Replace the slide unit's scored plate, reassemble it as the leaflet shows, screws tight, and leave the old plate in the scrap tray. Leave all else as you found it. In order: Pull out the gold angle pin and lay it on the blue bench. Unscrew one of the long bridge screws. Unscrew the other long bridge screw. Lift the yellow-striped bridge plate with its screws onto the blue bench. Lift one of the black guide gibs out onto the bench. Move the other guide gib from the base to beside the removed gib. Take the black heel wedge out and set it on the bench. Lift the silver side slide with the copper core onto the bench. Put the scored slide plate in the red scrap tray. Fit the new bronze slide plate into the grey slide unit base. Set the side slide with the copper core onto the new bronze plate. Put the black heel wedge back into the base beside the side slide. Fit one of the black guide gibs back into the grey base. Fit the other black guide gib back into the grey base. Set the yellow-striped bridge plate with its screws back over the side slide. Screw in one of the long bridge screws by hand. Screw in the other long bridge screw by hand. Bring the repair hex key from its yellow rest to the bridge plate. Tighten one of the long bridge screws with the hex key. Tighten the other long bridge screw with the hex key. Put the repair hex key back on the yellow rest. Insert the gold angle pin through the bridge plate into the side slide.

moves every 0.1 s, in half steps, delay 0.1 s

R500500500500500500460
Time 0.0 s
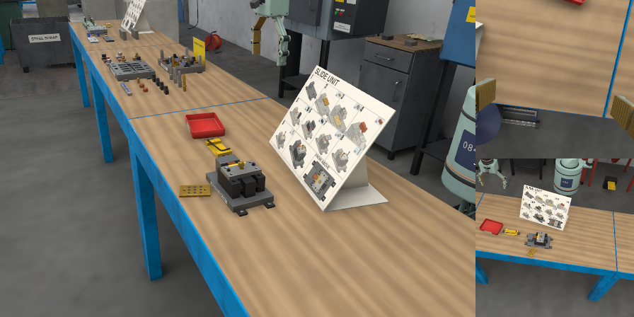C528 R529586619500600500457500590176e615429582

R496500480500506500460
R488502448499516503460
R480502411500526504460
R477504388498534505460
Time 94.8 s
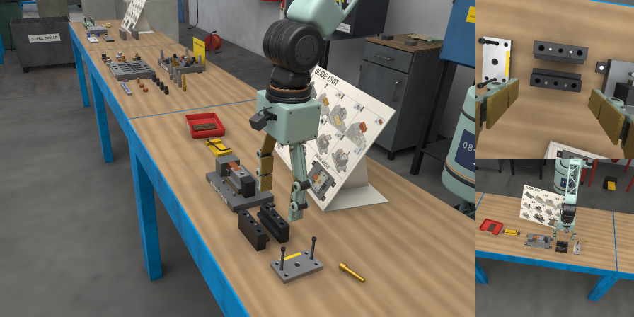C528 R523619436500600500457500590118e600454477

R501540502
R501554502
R501548502
R500538500500500500500
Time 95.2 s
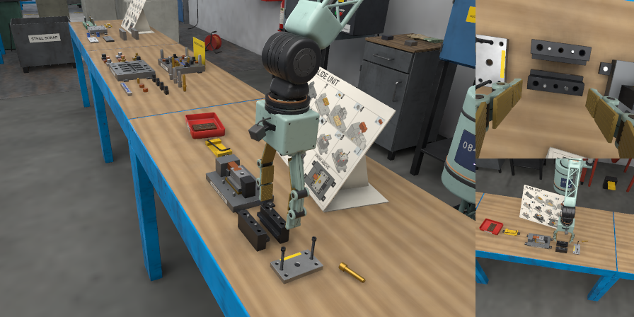C528 R523626436500600500457500590108e597458475

R500526500
R500512500
hold
hold
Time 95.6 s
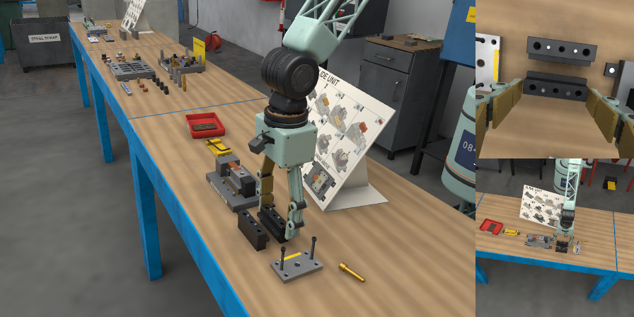C528 R523632436500600500457500590108e595462474

R500498500500500500460
R500500500500500500460
R500500500500500500460
R500500500500500500460
R500500500500500500490
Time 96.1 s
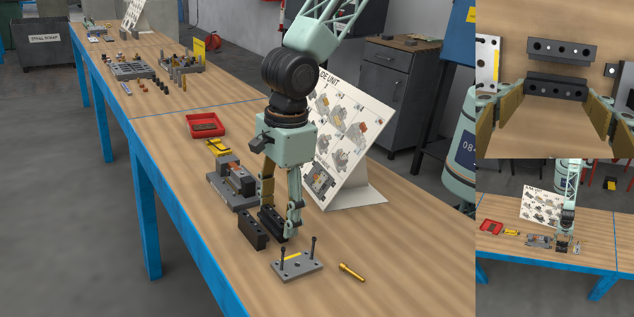C528 R523632436500600500457500590096e595462474

R500500500500500500490
R500500500500500500490
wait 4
R500484500
R499464503
R498430508
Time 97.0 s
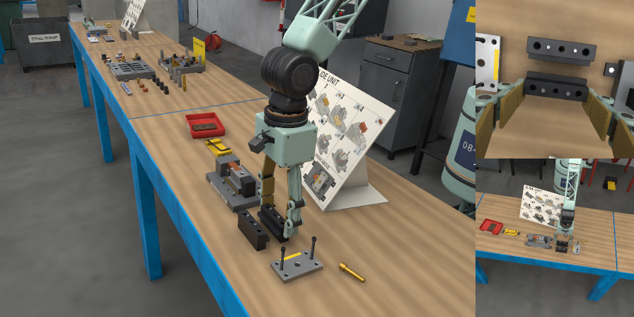C528 R523631436500600500457500590095e595461474

R496402522
R489410556
R482436589
R475466615
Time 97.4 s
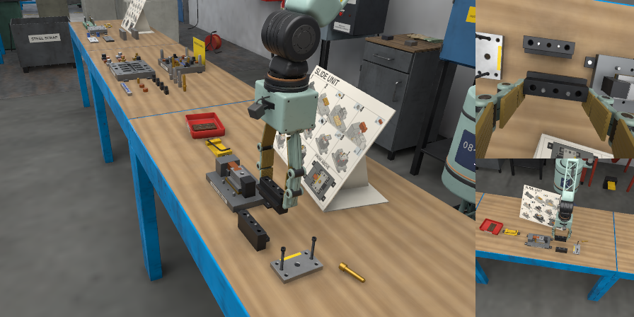C528 R522614444500600500457500590095e600451480

R473472625
R474474629
R475478624
R482502598
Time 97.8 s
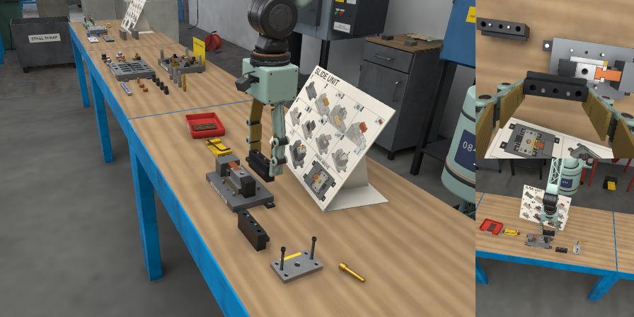C528 R516610470500600499457501590095e598445497

R486530564
R494550528
R499550507
R499540498
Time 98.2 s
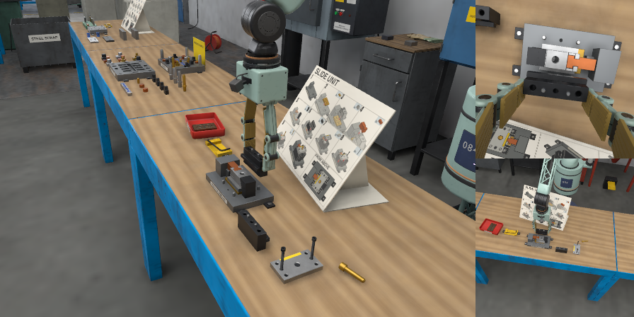C528 R514617482501600499457501590095e594447505

R501530497
R500512500
hold
hold
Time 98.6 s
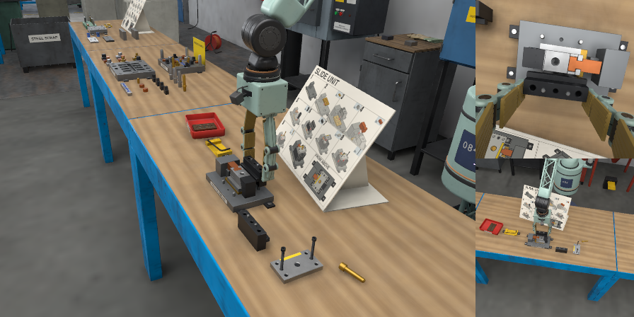C528 R514623482500600500457500590095e591452503

hold
R498496496
R494496494
hold
